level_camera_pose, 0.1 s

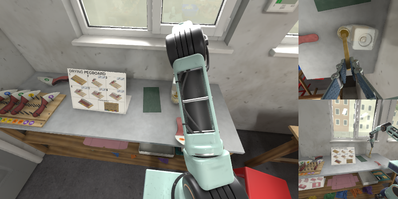R 251 507 653, 29 96 3, -10 0 99, 13. Base. Head 6 49. Camera 762, 0 75 66, 100 0 0
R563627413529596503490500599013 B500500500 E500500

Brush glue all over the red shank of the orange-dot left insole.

R562626413529596503490500599009 E499500
